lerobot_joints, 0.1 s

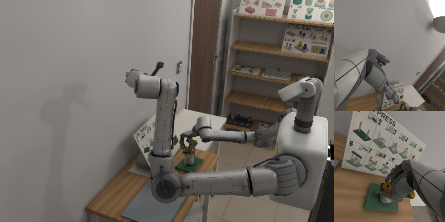R joints 20 44 -24 104 18 -79 58, 645 -405 152, 0 2 -100, 91 -41 -1, 21, tips 15 31 134, 26 69 135, 7 68 135, -11 46 61. L joints 71 35 3 105 74 -87 73, 651 109 767, -4 -89 -45, -98 13 -15, 104, tips 9 10 133, 25 -112 135, 7 -113 135, -11 -113 131. Torso joints 857. Base. Camera 101 1242 1252, 34 -83 -44, -92 -39 3
{"right_j1.pos": 19.7, "right_j2.pos": 43.9, "right_j3.pos": -24.3, "right_j4.pos": 103.5, "right_j5.pos": 18.5, "right_j6.pos": -79.4, "right_j7.pos": 57.9, "right_grip.pos": 20, "right_thumb_x.pos": 15.4, "right_thumb_y.pos": 31.4, "right_thumb_z.pos": 133.9, "right_index_x.pos": 26.1, "right_index_y.pos": 68.6, "right_index_z.pos": 135.4, "right_middle_x.pos": 6.5, "right_middle_y.pos": 67.7, "right_middle_z.pos": 134.6, "right_ring_x.pos": -10.8, "right_ring_y.pos": 45.7, "right_ring_z.pos": 60.6, "left_j1.pos": 71.0, "left_j2.pos": 35.2, "left_j3.pos": 2.8, "left_j4.pos": 105.0, "left_j5.pos": 74.4, "left_j6.pos": -87.3, "left_j7.pos": 73.3, "left_grip.pos": 100, "left_thumb_x.pos": 8.8, "left_thumb_y.pos": 9.9, "left_thumb_z.pos": 133.1, "left_index_x.pos": 24.9, "left_index_y.pos": -112.5, "left_index_z.pos": 134.8, "left_middle_x.pos": 6.5, "left_middle_y.pos": -112.6, "left_middle_z.pos": 135.3, "left_ring_x.pos": -11.4, "left_ring_y.pos": -113.3, "left_ring_z.pos": 131.3, "t1.pos": 856.7, "forward.pos": 0.0, "left.pos": 0.0, "turn_left.pos": 0.0}

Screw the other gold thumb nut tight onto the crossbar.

{"right_j1.pos": 24.1, "right_j2.pos": 34.3, "right_j3.pos": -23.6, "right_j4.pos": 97.5, "right_j5.pos": 5.0, "right_j6.pos": -97.9, "right_j7.pos": 77.9, "right_grip.pos": 6, "right_thumb_x.pos": 15.4, "right_thumb_y.pos": 43.4, "right_thumb_z.pos": 130.9, "right_index_x.pos": 24.7, "right_index_y.pos": 61.9, "right_index_z.pos": 133.4, "right_middle_x.pos": 6.5, "right_middle_y.pos": 62.7, "right_middle_z.pos": 133.6, "right_ring_x.pos": -10.8, "right_ring_y.pos": 45.9, "right_ring_z.pos": 60.4, "left_j1.pos": 71.0, "left_j2.pos": 35.2, "left_j3.pos": 2.8, "left_j4.pos": 105.0, "left_j5.pos": 74.3, "left_j6.pos": -87.2, "left_j7.pos": 73.3, "left_grip.pos": 100, "left_thumb_x.pos": 8.8, "left_thumb_y.pos": 9.9, "left_thumb_z.pos": 133.1, "left_index_x.pos": 24.9, "left_index_y.pos": -112.5, "left_index_z.pos": 134.8, "left_middle_x.pos": 6.5, "left_middle_y.pos": -112.5, "left_middle_z.pos": 135.3, "left_ring_x.pos": -11.4, "left_ring_y.pos": -113.3, "left_ring_z.pos": 131.3, "t1.pos": 856.7, "forward.pos": 0.0, "left.pos": 0.0, "turn_left.pos": 0.0}
